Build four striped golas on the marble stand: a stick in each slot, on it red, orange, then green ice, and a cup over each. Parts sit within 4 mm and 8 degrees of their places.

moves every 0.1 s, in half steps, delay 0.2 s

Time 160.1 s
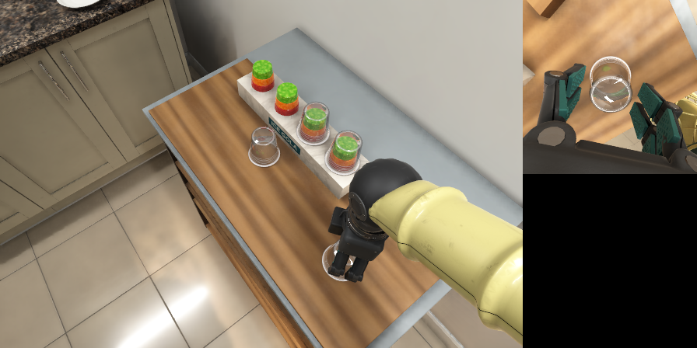C560 R534649296500600500466500406062e567527200

R500502500
R500510500
R500518500
R498520502e506510510
R498516502
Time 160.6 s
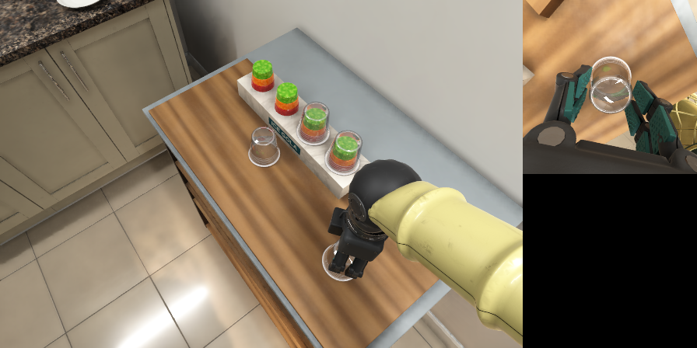C560 R534650296500600500466500406058e567527201

R500512500
R500510498
R500512500
R500510500
R500508500
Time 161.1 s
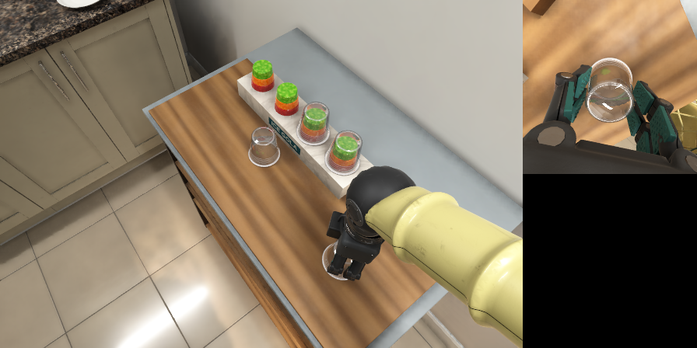C560 R534654296500600500466500406060e568529203

hold
hold
hold
R498478500
R498448504
R495416516e487480473
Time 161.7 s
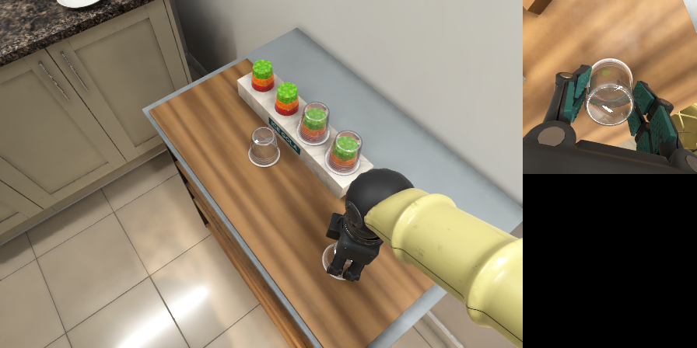C560 R534654296500600500466500406059e568528202

R489400534e483478485
R484402559e473476515
R479414581e468478545
R474432597e465482571
R472446607e462486587
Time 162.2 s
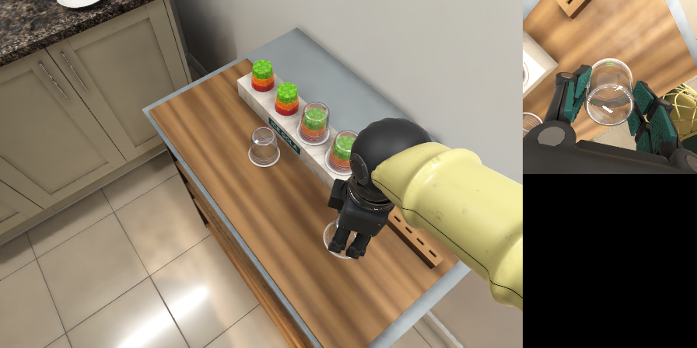C560 R532631306500600500466500406059e562522203

R469460615e460494596
R469470619e458500600
R469478619e458508602
R467484619e458514602
R467492619e456520602
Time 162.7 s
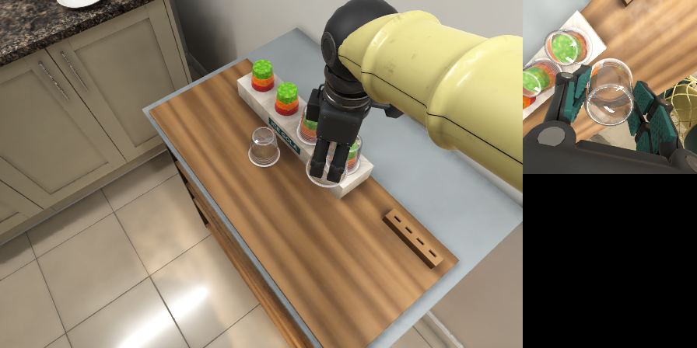C560 R524618336500600499466499406059e550521229

R467496621e454528602
R467500621e452534602
R469506619e450540602
R469518611e452546596
R472532599e456552588
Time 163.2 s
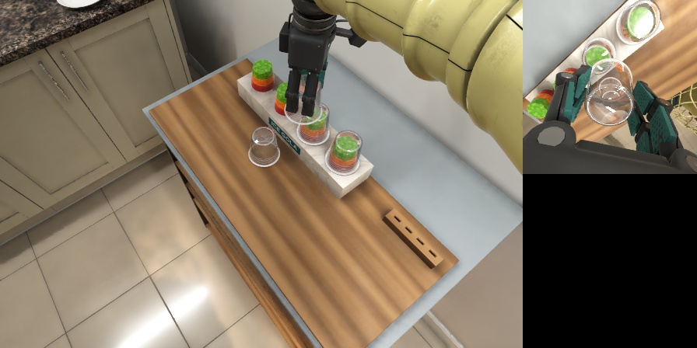C560 R515617368499600499467499406059e537529257

R483540565502500498500e474540559
R493538530
R500522506
hold
hold
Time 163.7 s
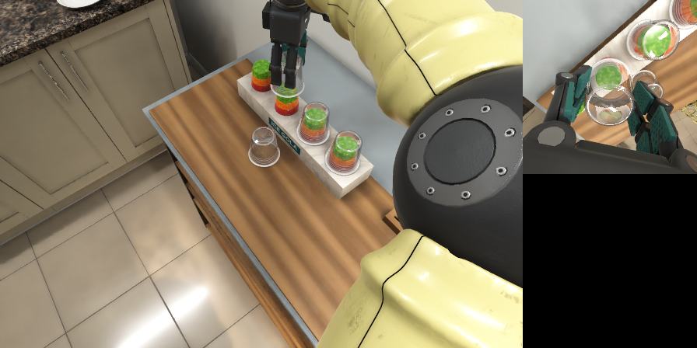C560 R510625386500600499467499406059e531538271

hold
hold
hold
R500500498
hold
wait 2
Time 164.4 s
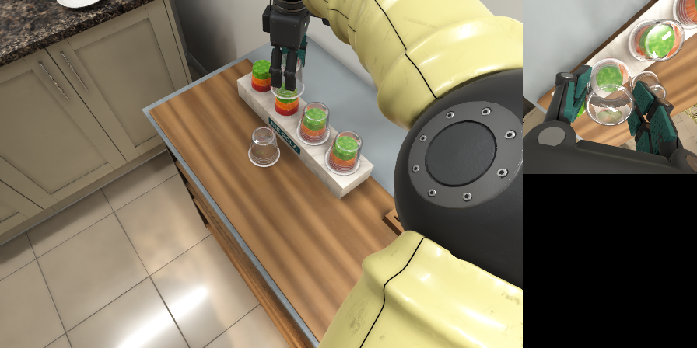C560 R510625386500600500467500406059e531538271

R500524500
R500550500
R502566500
R502564500
R498546500
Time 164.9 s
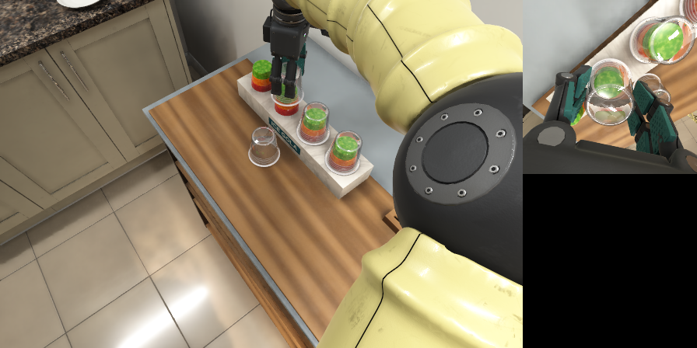C560 R510635386500600500467500406059e532541273

R496524500
R498508500
R500502500500500500515
hold
hold
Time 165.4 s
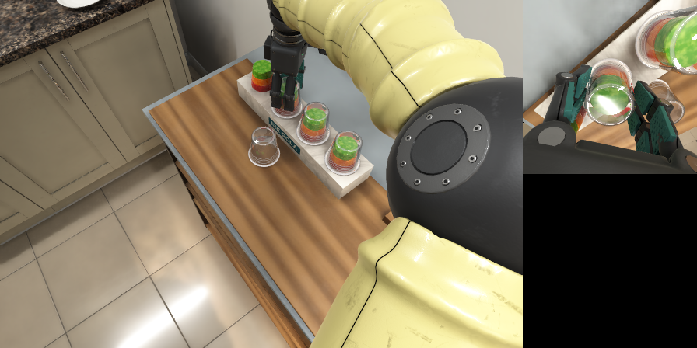C560 R510641386500600500467500406060e532543275

hold
R500494498
R500470500
R498444498e503484484
R491432486500494500500
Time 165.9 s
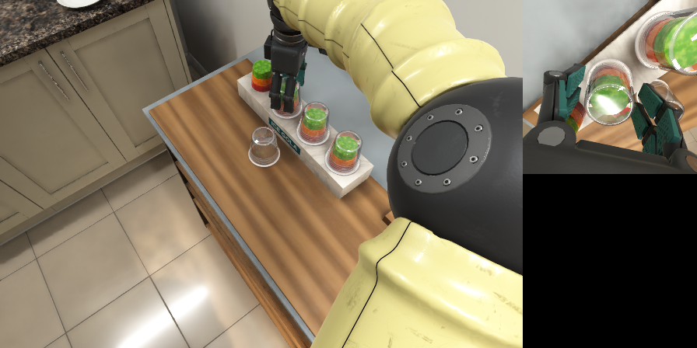C560 R510639386500600500467500406074e532542274

R481436467500486500500
R461462434500470500500
R444498408500458500500
R446540406500456500500e532482455
R455568422498458502500
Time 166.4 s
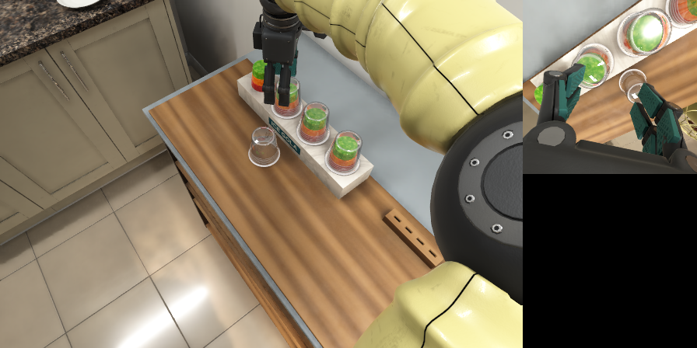C560 R502627372501600501487501401074e535532262

R474572457498470502500
R489556484498486502500
R496530496498496500500
R498510498500498500500
hold
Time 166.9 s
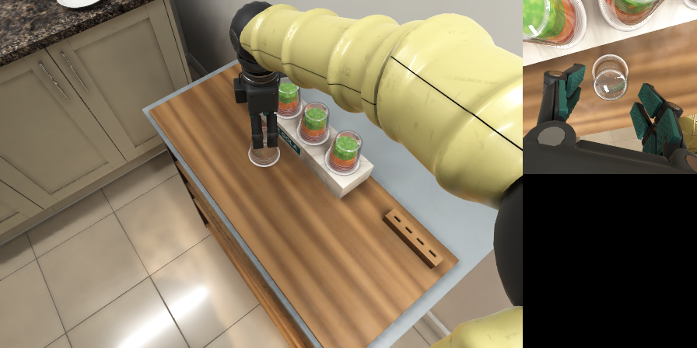C560 R496642361500600500509500400074e539534261

hold
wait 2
R500500502
hold
hold
R498500500
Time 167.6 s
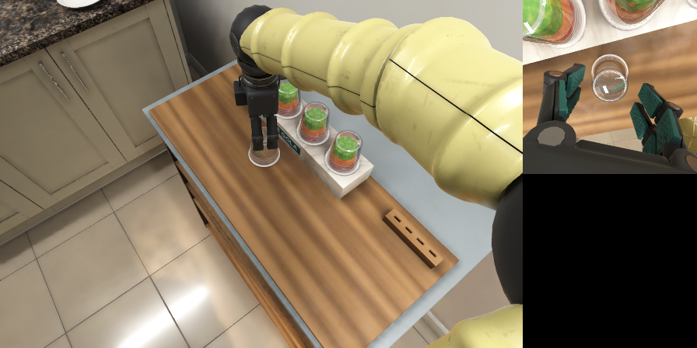C560 R496642361500600500510500400074e540535261

hold
hold
R500514500
R498526500
R498530500
R498526500
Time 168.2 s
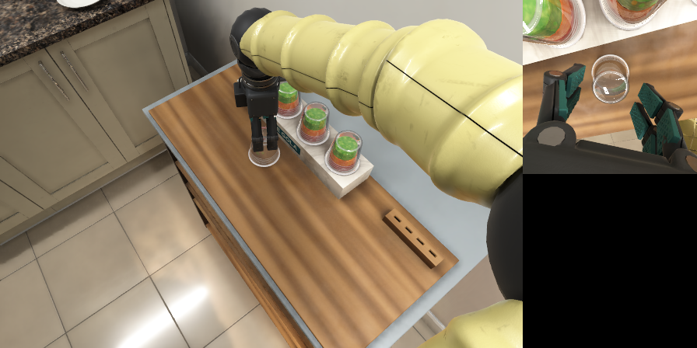C560 R496645361500600500510500400074e539536262

R500514498
hold
R500500500
R500500500500500500484
hold
hold
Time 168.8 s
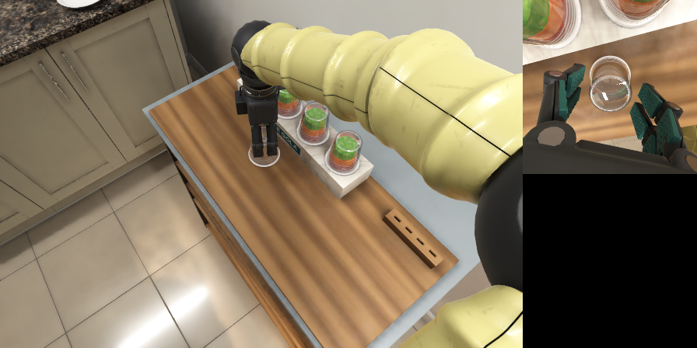C560 R496649361500600500510500400074e539537263

hold
R498502500
R498510500
R500518500
R500520500
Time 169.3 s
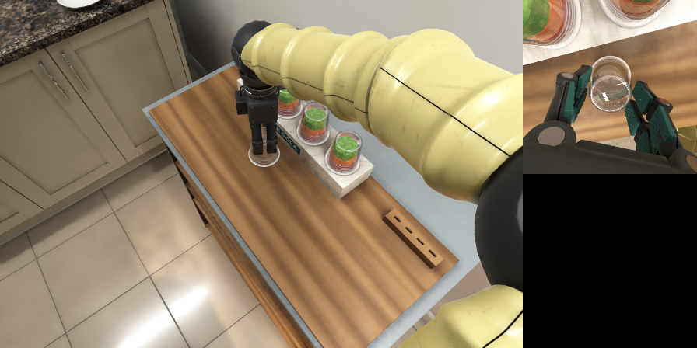C560 R496649361500600500510500400058e539537263

R500516500
R498514500e506510506
R498514500
R500514500
R500512500
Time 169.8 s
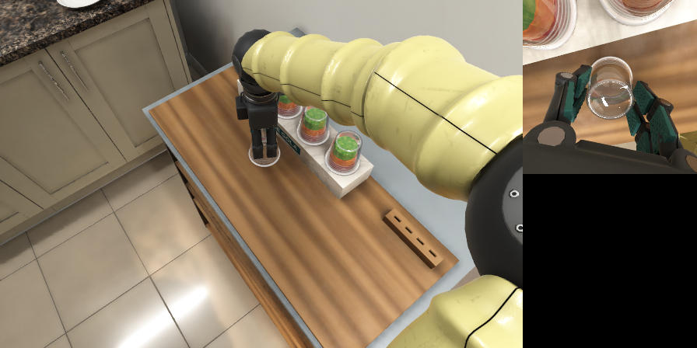C560 R496653361500600500510500400060e540539265

hold
hold
hold
hold
R500480500
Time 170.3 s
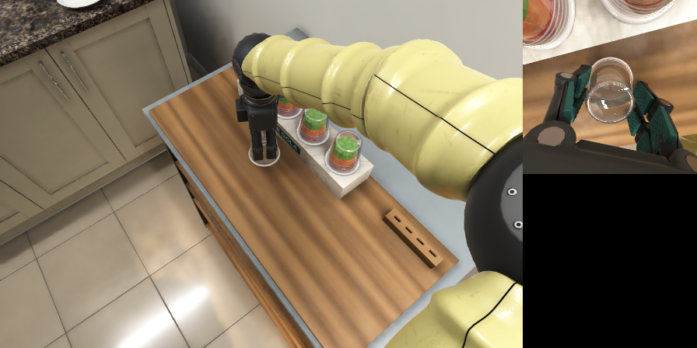C560 R496654361500600500510500400059e540539265

R500450502
R500414506
R499392514
R499386528e489476484
R500390546e482488501
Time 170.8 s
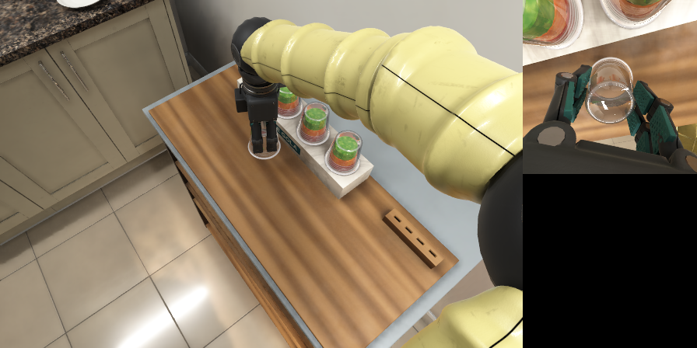C560 R496641362500600500510500400059e539533260

R501410572e469504529
R500434594e456522556
R499466612e449542578
R499496618e444558590
R501520614e444570590
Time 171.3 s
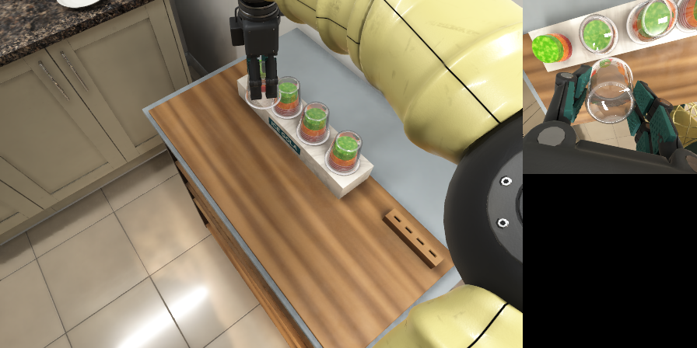C560 R496617380500600500510500400059e530536270

R500534600e451574582
R499540566
R501540528
R502524506
hold
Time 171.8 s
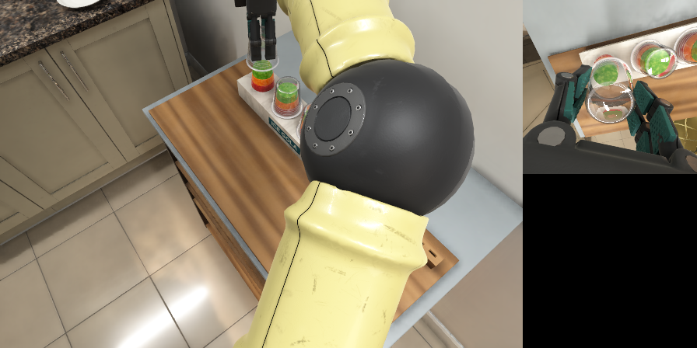C560 R496623405499600499510499400059e519552288

R498502502
hold
hold
R502524496
R502550496
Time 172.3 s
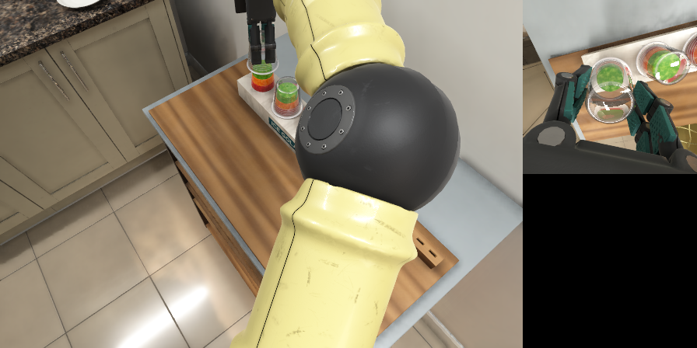C560 R496625405500600500510500400059e519552288

R502566498
R500564500
R498548498
R500524498
R500508498
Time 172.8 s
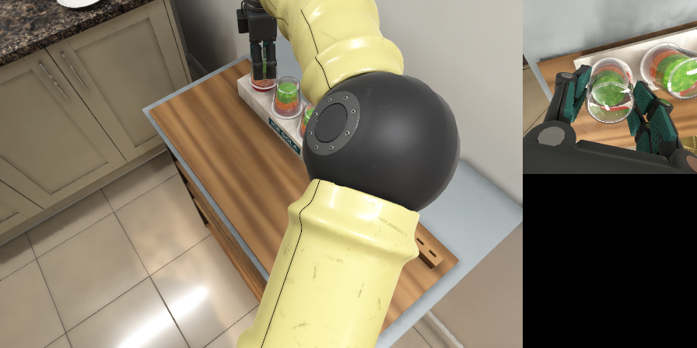C560 R496639405500600500510500400059e521557290

R500502500500500500515
hold
R500502500
hold
R500494500
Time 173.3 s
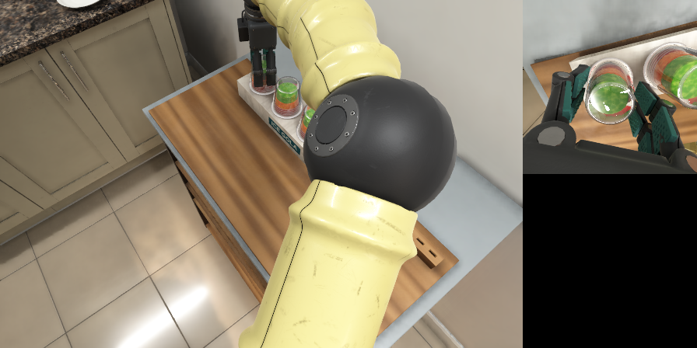C560 R496642405500600500510500400074e521557290

R500474500
R498448500e498484492
R496412494e495470486
R495394484e493456478
R484400461e502442462
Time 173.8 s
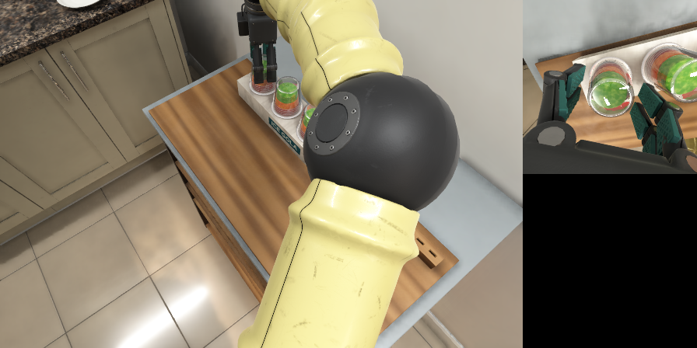C560 R496634404500600500510500400074e521553288

R474424441e510436450
R476456441e514448455
R482484453e513468467
R489500476
hold
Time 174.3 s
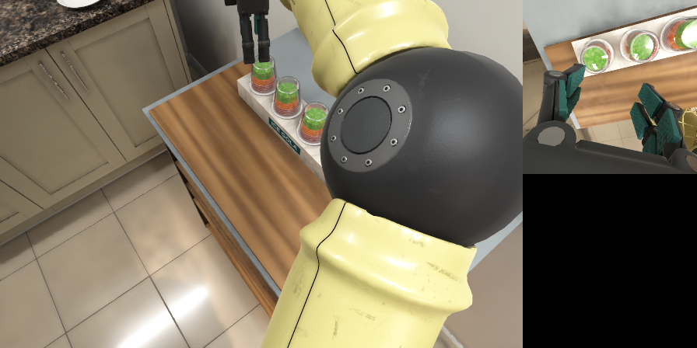C560 R492613392500600501510501400074e523539276

hold
hold
hold
hold
hold
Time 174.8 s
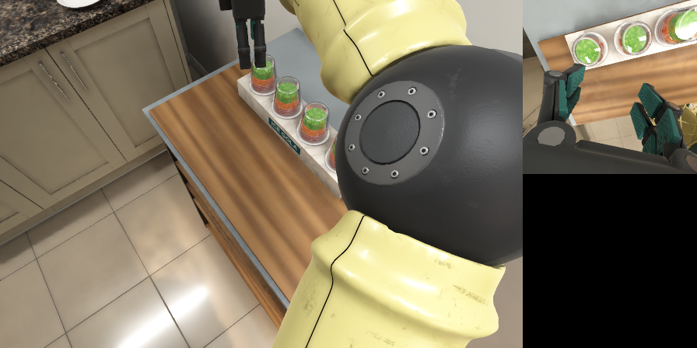C560 R491614390500600500510500400074e523539276

hold
hold
hold
hold
hold
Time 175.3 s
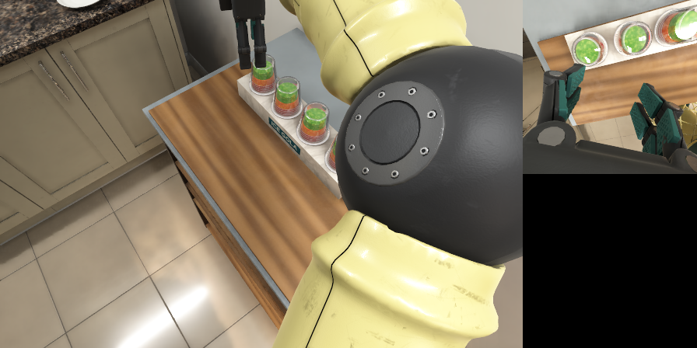C560 R491614390500600500510500400074e523539276

done
